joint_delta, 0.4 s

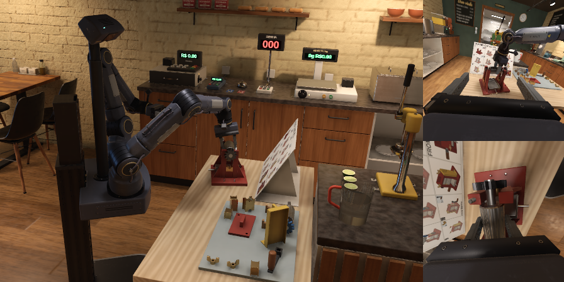R joints -14 49 24 72 134 -70 153, 567 -12 145, 19 -4 -98, -95 24 -19, 49. L joints 47 -17 -3 150 84 73 38, 327 204 266, 82 -57 -7, -56 -82 11, 110. Torso joints 482. Base. Camera -22 -1740 886, 26 90 -36, 96 -27 3

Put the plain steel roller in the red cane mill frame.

R505515490525486537519490 L501501499501499501498500 B500500500
